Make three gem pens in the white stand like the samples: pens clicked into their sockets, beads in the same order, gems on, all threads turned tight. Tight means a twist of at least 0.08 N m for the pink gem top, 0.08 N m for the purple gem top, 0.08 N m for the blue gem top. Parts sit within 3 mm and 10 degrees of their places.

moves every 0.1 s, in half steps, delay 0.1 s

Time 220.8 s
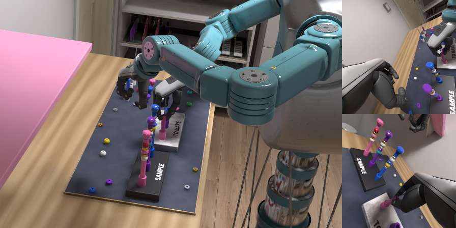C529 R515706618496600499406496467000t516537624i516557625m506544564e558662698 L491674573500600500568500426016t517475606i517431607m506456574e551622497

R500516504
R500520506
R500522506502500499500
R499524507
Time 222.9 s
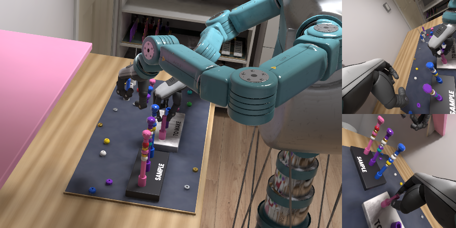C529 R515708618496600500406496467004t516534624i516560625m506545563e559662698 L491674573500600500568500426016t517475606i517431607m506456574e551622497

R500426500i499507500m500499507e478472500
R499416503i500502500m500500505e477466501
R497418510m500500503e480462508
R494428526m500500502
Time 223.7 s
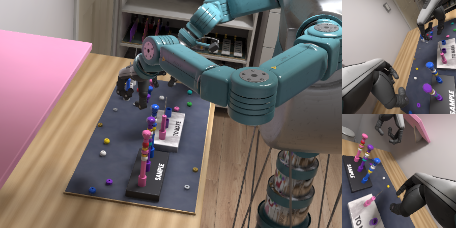C529 R511684630496600499406496466015t515525624i515568625m506544572e556651709 L491674572500600500568500426016t517475606i517431607m506456574e551622497

R472506605500498500500
R470504605e549470571
R469504608499498498500
R469504608
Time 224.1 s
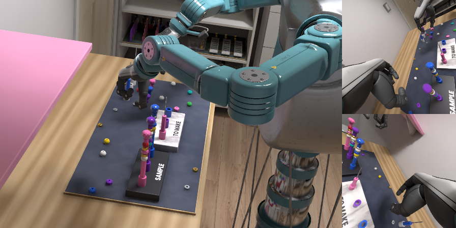C529 R506685653497600499407496465015t515525624i515568625m507544574e567646725 L491674573500600500568500426016t517475606i517431607m506456574e551622497

R470506605
R472506605498498501500
R470504605
R471504607
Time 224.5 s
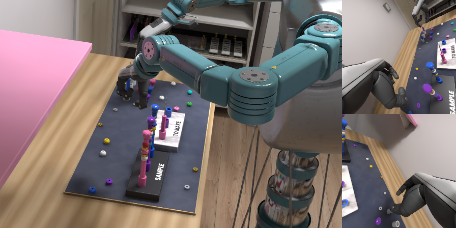C529 R499686675497600498407497463015t515525624i515568625m507544574e576641735 L491674573500600500568500426016t517475606i517431607m506456574e551622497

R470506605499498498500
R470506605
R470506605
R472510600500498500500
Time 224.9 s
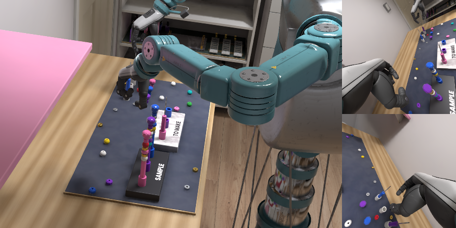C529 R493687698498600496407497462015t515525624i515568625m507544574e581638739 L491674573500600500568500426016t517475606i517431607m506456574e551622497

R478516578
R486522551
R493516525
hold
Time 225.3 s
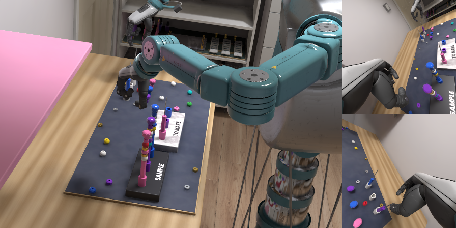C529 R489691714498600496408497462015t515525624i515568625m507544574e581638739 L491674573500600500568500426016t517475606i517431607m506456574e551622497

R500502500
hold
hold
R499518498e495500498
R497540499501500497500
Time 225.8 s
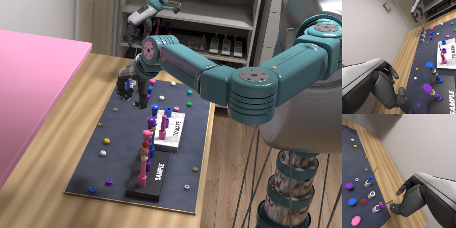C529 R488691715498600496408497462015t515525624i515568625m507544574e581638739 L491674573500600500568500426016t517475606i517431607m506456574e551622497

R497558497
R499568498
R501564497
R500552500
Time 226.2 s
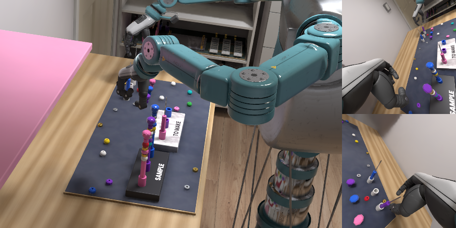C529 R488702715500600497408498462015t515525624i515568625m507544574e579642737 L491674573500600500568500426016t517475606i517431607m506456574e551622497

R499540498
R499532498
R499518498
hold
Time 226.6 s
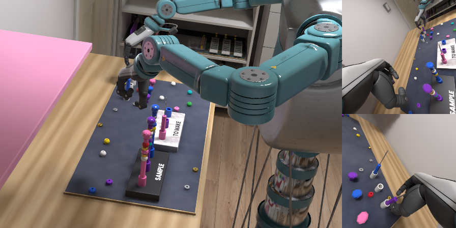C529 R488712715499600497408498462015t515525624i515568625m507544574e578646734 L491674573500600500568500426016t517475606i517431607m506456574e551622497

hold
R500500500
hold
Rt500503500i500496500
hold
Rt500503500i500496500
Rt500503500i500496500
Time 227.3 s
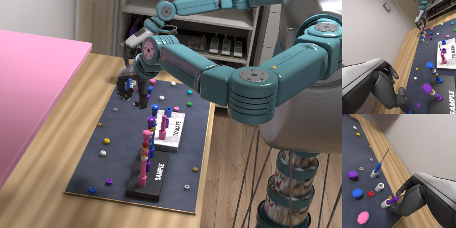C529 R488712715499600497408498462012t515527624i515566625m507544574e578646734 L491674573500600500568500426016t517475606i517431607m506456574e551622497

Ri500496500
Rt500503500i500496500
Ri500495500
Rt500503500i501495500
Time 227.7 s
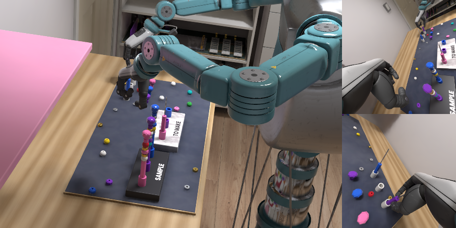C529 R488712715499600497408498462007t515530624i515561625m507544574e578646734 L491674573500600500568500426016t517475606i517431607m506456574e551622497

Rt500503500i501495500
Ri501495500
Rt500499500i500499499
Rt500503499i500496498m500500499
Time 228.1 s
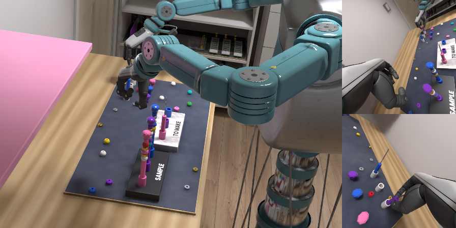C529 R488712715499600497408498462003t515532624i516557626m507544574e578646734 L491674573500600500568500426016t517475606i517431607m506456574e551622497

Rt501506499i501494498m500500497
Ri501495499
Rm500500497
Rt501507498i501494498m500500497
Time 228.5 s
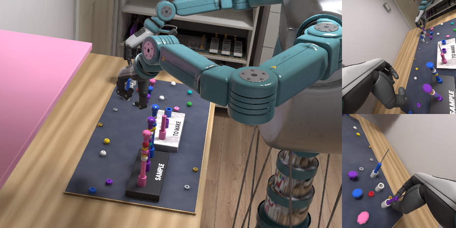C529 R488712715499600497408498462002t515533624i516556625m507544571e578646734 L491674573500600500568500426016t517475606i517431607m506456574e551622497

Rt500507498i501493498m500500497
Rm500500497
hold
R500496500m500500497
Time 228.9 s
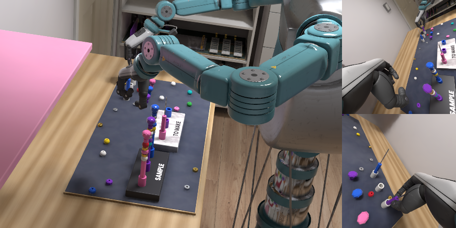C529 R488712715499600497408498462001t515533624i516556626m507544568e578646734 L491674573500600500568500426016t517475606i517431607m506456574e551622497

R501478502
R501456502
R504434494 L500500500
R507426480
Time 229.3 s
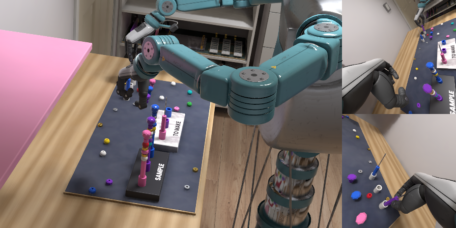C529 R488706715499600497408498462001t515533624i516556626m507544565e579645735 L491674573500600500568500426016t517475606i517431607m506456574e551622497

R518442449502500499500e509472518
R529470419e509484511
R537490400e506498504
R538496398
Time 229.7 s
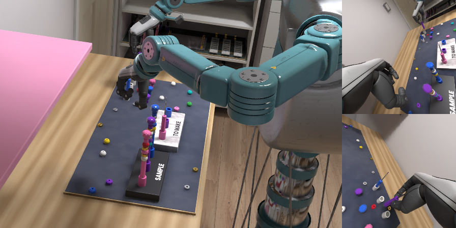C529 R492696702499600498408499462001t515533624i516556626m507544565e581639739 L491674573500600500568500426016t517475606i517431607m506456574e551622497

R537500396
R537500396
R538500398
R538500398502500499500
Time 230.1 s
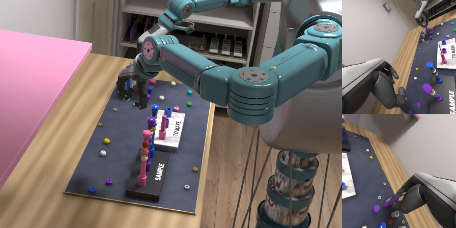C529 R500696681499600498408499462001t515533624i516556626m507544565e580642737 L491674573500600500568500426016t517475606i517431607m506456574e551622497

R538500398
R536500399
R536500399e460526456
R536498399
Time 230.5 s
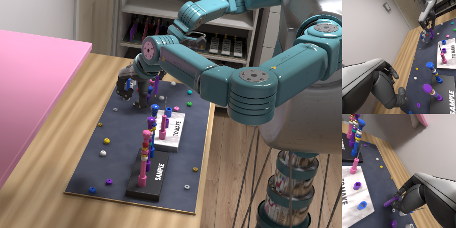C529 R508696659500600499408499462001t515533624i516556626m507544565e574649730 L491674573500600500568500426016t517475606i517431607m506456574e551622497

R537500400t502506499m500501499
R537508405501500497500
R527516428
R517520456
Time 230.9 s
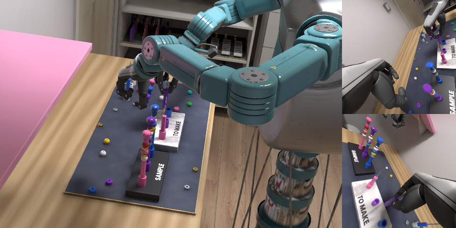C529 R516697639500600500408500462002t516533625i516556626m507545564e566655718 L491674573500600500568500426016t517475606i517431607m506456574e551622497

R508514482
R502506495
hold
hold
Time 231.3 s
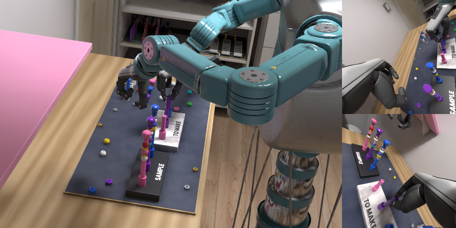C529 R517699635500600500408500462002t516533625i516556626m507545564e564658714 L491674573500600500568500426016t517475606i517431607m506456574e551622497

hold
R498504501500504500500
R496510502499508498500
R498514501498508496500
R500516500
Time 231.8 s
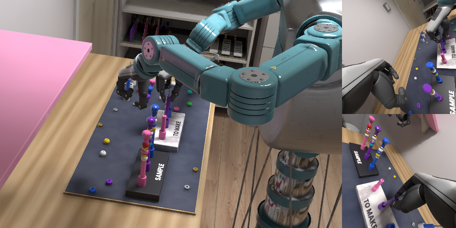C529 R517701635501600499406501465002t516533625i516556626m507545564e564659713 L491674573500600500568500426016t517475606i517431607m506456574e551622497

R500518500500502500500
R500518500
R500518500
R500516500
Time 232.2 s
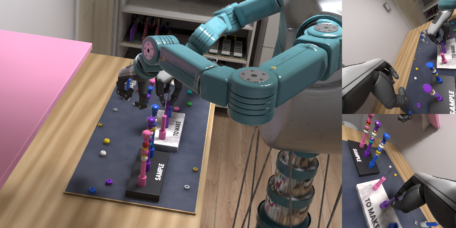C529 R517704635502600499406501466002t516533625i516556626m507545564e565660712 L491674573500600500568500426016t517475606i517431607m506456574e551622497

R500510500
hold
hold
hold
Rt501515495i502486495m500499501
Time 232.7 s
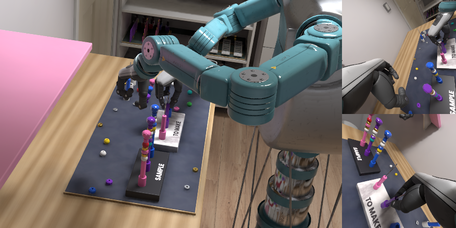C529 R517706635502600499406501466002t516533625i516556626m507545564e566661712 L491674573500600500568500426016t517475606i517431607m506456574e551622497

Rt503527489i505475488
Rt504535483i507467481
Rm500500499
R499506503t504534483i507466481m500501498
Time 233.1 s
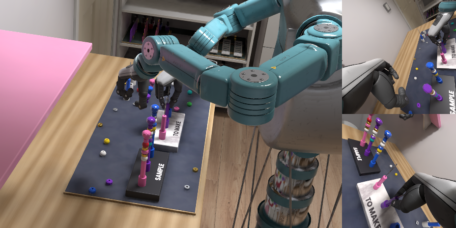C529 R517706635502600499406501466000t516535624i516555625m507544565e566661712 L491674573500600500568500426016t517475606i517431607m506456574e551622497

R499512503
R500516504
R500518506
R500522506
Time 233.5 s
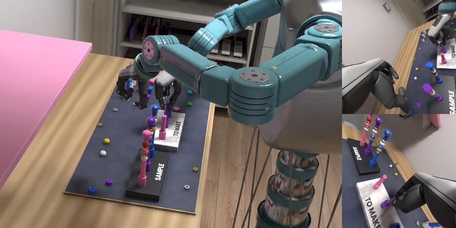C529 R516707635501600498406501466000t516535624i516555626m507545563e566662712 L491674572500600500568500426016t517475606i517431607m506456574e551622497

R499522507
hold
hold
R500514506e498496501
R502508504
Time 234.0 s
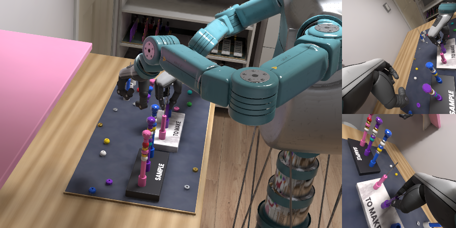C529 R516707635501600498406500466000t516535624i516554626m507545563e567662713 L491674572500600500568500426016t517475606i517431607m506456574e551622497

R502508504
R502508504
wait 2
Rt501518494i503481492
Rt500501500i500499500
Rt500499500i499501500
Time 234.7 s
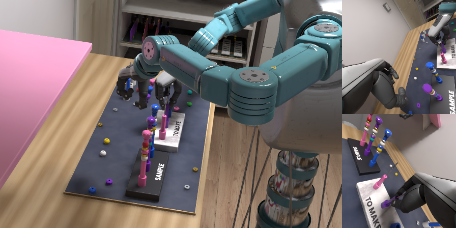C529 R516707635501600499406501466001t516535624i519555626m507545563e566661713 L491674573500600500568500426016t517475606i517431607m506456574e551622497

Rt499499500i498501500
Rt499498499i499501499
R500498500t499498499i499502499
R500474500t499492500i498510499m500498503
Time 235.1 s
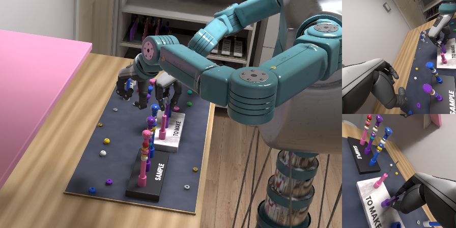C529 R517708636502600499406501466004t516532624i517558626m507545563e566661713 L491674573500600500568500426016t517475606i517431607m506456574e551622497

R499444498t499491501i498514499m500499504
R500422500t500495501i499510500m500499508
R499414503i500503500
R489420515m500500505
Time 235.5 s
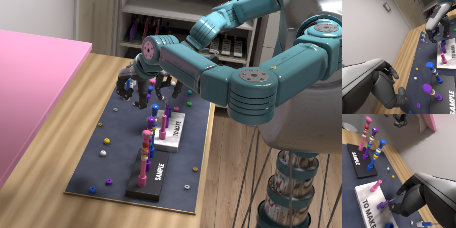C529 R517696636502600499406501466017t515525624i515570625m507543569e564658713 L491674573500600500568500426016t517475606i517431607m506456574e551622497

R479434533501498502500
R461464562m499500502e509462542
R446492583501498502500m499500502e524466553
R437506595502498504500
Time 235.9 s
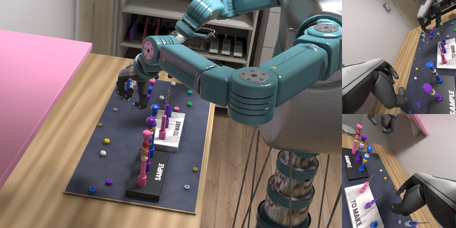C529 R510685645501600499406500465016t515525625i515569625m506543573e562650718 L491674572500600500568500426016t517475606i517431607m506456574e551622497

R438510597502496504500m500500501
R438510597
R437508595502498504500
R439510594502498504500
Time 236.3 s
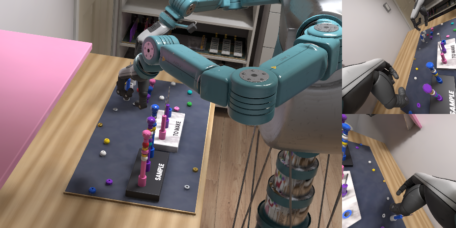C529 R497686665499600500407499463015t515525625i515569625m506543574e569645728 L491674573500600500568500426016t517475606i517431607m506456574e551622497

R442514591502498504500
R454520573502498504500
R468524548502498504500
R486518523
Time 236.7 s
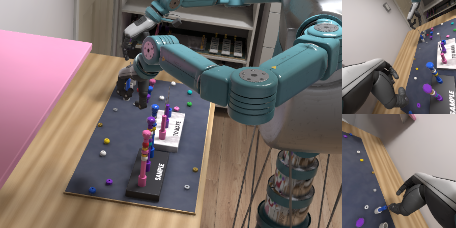C529 R487690682496600501408497462015t515525625i515569625m506543574e571643731 L491674573500600500568500426016t517475606i517431607m506456574e551622497

R496506506
hold
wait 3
R499500498
hold
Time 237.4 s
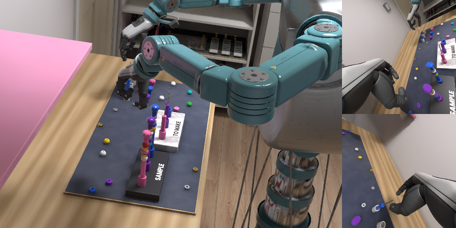C529 R485691684496600501408497462015t515525625i515569625m506543574e571644731 L491674573500600500568500426016t517475606i517431607m506456574e551622497

hold
hold
R499520498499500498500
R497540499500500496500
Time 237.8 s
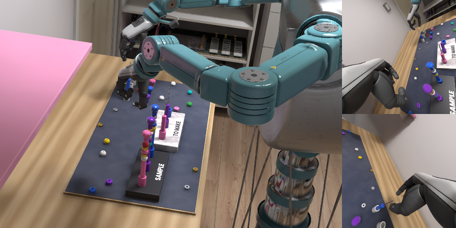C529 R485691684496600501408497462015t515525625i515569625m506543574e571644731 L491674573500600500568500426016t517475606i517431607m506456574e551622497

R496560502
R496568502
R500562500e500518489
R500550500
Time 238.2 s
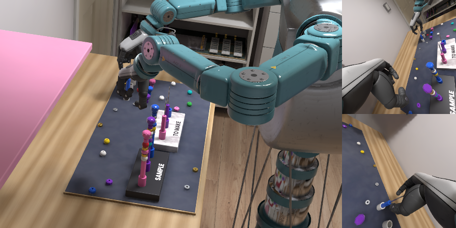C529 R485704684498600501408499461015t515525625i515569625m506543574e571648728 L491674573500600500568500426016t517475606i517431607m506456574e551622497

R498540501
R500534500
R500518500
hold
